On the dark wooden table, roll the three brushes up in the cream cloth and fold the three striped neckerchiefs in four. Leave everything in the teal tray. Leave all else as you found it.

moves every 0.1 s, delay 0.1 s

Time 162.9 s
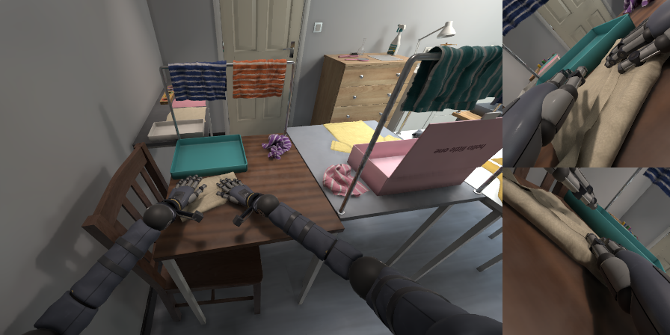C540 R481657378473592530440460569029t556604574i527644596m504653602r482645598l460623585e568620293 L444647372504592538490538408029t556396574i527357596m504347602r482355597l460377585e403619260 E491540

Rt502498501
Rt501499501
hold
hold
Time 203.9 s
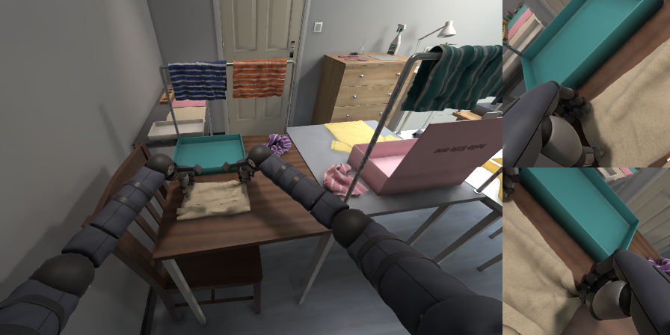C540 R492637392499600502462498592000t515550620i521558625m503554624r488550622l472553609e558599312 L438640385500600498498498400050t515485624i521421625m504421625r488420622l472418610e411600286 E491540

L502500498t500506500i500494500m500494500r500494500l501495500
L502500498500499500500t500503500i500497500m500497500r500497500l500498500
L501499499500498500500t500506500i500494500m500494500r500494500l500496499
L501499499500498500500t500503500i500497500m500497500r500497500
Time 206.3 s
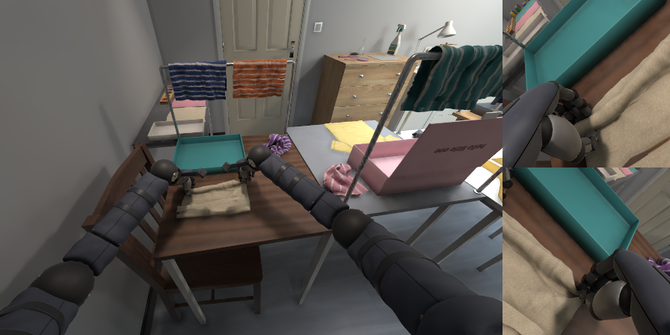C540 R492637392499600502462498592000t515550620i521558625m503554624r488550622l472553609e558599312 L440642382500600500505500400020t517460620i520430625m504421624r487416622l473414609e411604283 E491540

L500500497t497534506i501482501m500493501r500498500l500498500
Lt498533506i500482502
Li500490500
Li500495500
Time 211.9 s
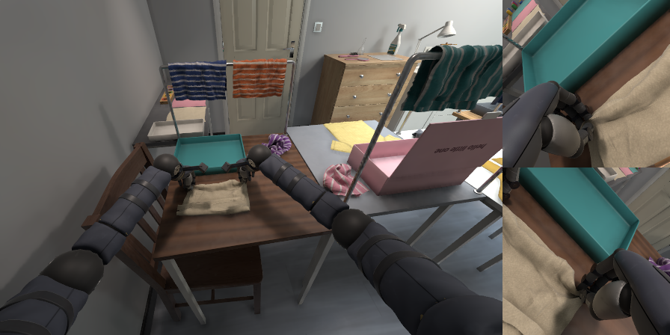C540 R492637392499600502462498592000t515550620i521558625m503554625r488550622l472553609e558599312 L440642387500600498505498400000t516453619i520441624m505444622r488441621l472439610e415600287 E491540

Lr500504500l500503500
Lt503478488i498520492m500506498r500504500l500504500
L500497500t503478487i496521491m500507497r500503500l501504500
L500495499r500503500
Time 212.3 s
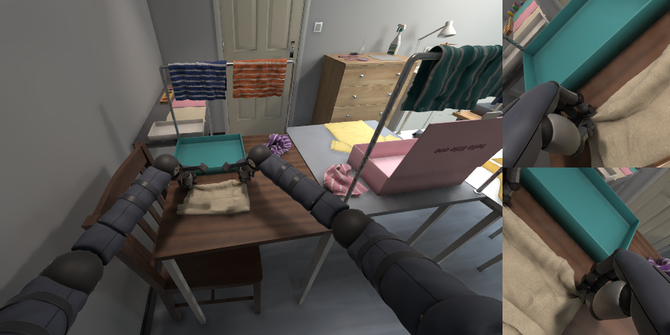C540 R492637392499600502462498592000t515550620i521558625m503554625r488550622l472553609e558599312 L440642387500600498505498400000t518449618i527442625m504445623r487445621l472443610e415601287 E491540

L500492498t502480488i492521491m501507497l500502500
Rm502490495 L500491497
L500492498t503479488m501508497r500501500l500501500
L500496499i493522491r500501500l500501500
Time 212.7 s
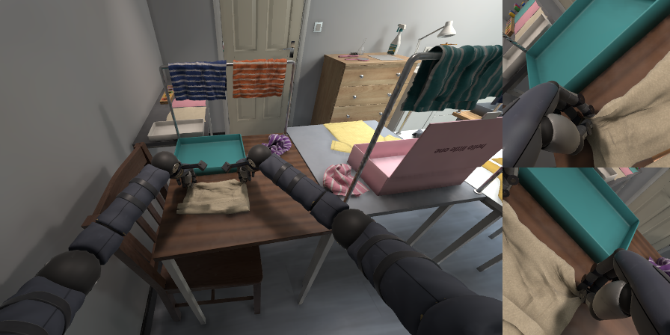C540 R492637392499600502462498592000t515550620i521558625m504555625r488550622l472553609e558599312 L440638386500600499505499400000t516448618i526442625m504445623r487447621l472445610e414600287 E491540

Li494523490
Lt503478487m501509496r500502500l500502500
Rm500489494 Li494524489m501510496
Lt504478486
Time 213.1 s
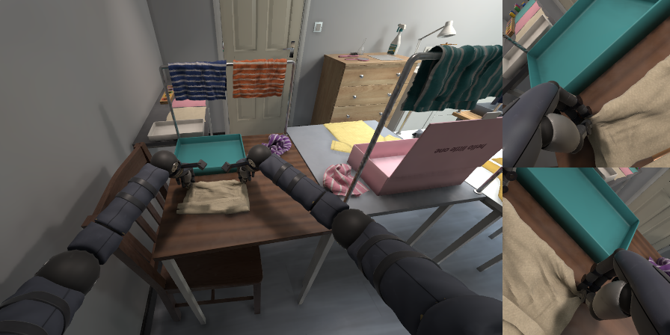C540 R492637392499600502462498592000t515550620i521558625m504555625r488550622l472553609e558599312 L440638386500600499505499400000t516448618i521441626m504445624r487449622l472447610e413600287 E491540

Li498527488r500501500
Rl500499500 Lt505477486
Ll500501500
Lr500501500
Lm500512494
R500495498501500500500 L500496498501500500500
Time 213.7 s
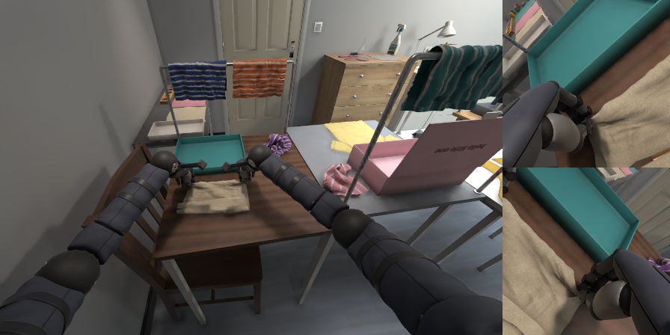C540 R492637392499600502462498592000t514550620i520558625m503555625r488550622l472552609e558599312 L440638386500600499505498400000t516448619i523440627m505445625r487450622l472449610e413600287 E491540

R501490495 L500492495502500500500
R502486493501499501500 L500489492503500501500i497528487
R502485493501499501500 L500489492503500501500
R501486494502499501500 L500489493503500500500
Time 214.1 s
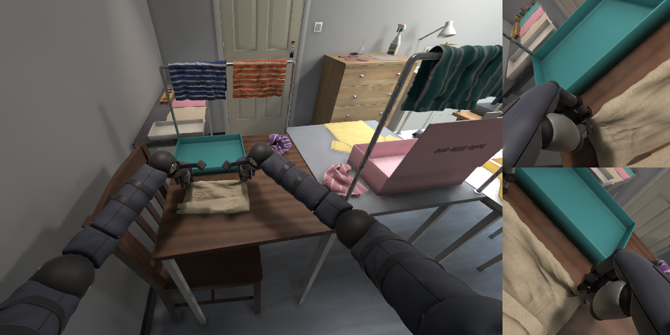C540 R493633390498600503461496592000t514550620i520558625m503555625r488550622l472552609e560600312 L440634384500600502505502400000t516448619i522440627m503446625r487451622l472449610e411601285 E491540

R502486494 L500489493503500500500
R502487491501499500500e511498499 L500491491503500500500
R502489488502499501500 L501492488503500500500t505476485
R503491485503500501500 L501492487503500500500
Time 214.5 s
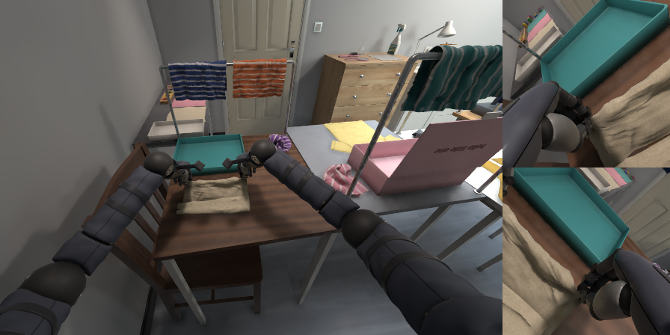C540 R493627386497600506460494591000t514550620i520558625m503555625r488550622l472552609e564599311 L440630380500600507505507400000t515448619i521440627m503446625r487451622l472449610e408602282 E491540

R503491485503500501500 L501493487503500500500
R503491485503500501500 L501493487503500500500l500501500
R503491485502500501500 L500493487503500500500e489501491
R503493485502500502500 L501495487503500500500
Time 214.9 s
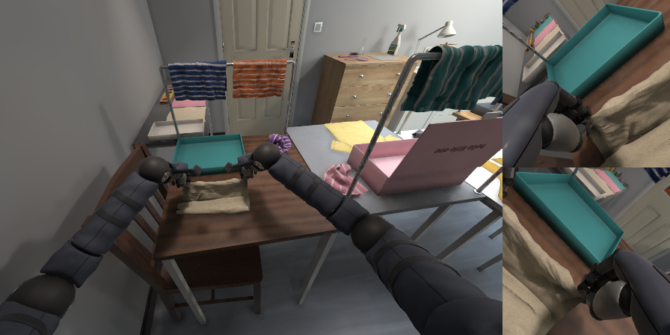C540 R494623380496599510460489591000t514550620i520558626m503555625r488550622l472552609e569601309 L440627375500599511505511401000t515448619i521440627m503446625r487451622l472449610e404605278 E491540

R503498485503500502500 L501498487503500500500
R503501485504500501500 L501501487503500500500
R503501485504500501500 L501501487504500500500
R503501485503500502500 L501501487504500500500
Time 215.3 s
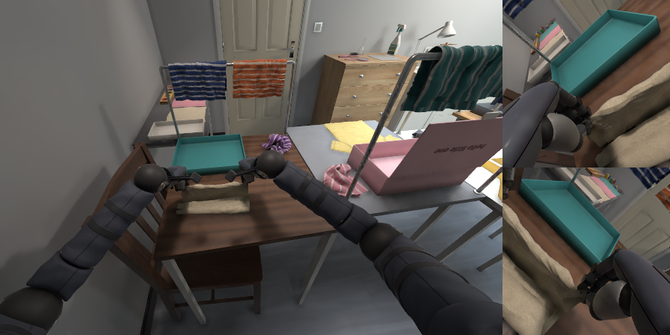C540 R495622374493599515460483590000t514550620i520558626m503555625r488550622l472552609e574604306 L441626369500599517505517402000t515448619i521440627m503446625r487451622l472450610e400607273 E491540

R503501485503500502500 L501501487504500501500
R503503486503500501500 L501503487503500501500
R503506486503500501500 L501505487503500500500
R503508485503500502500 L501506488504500500500
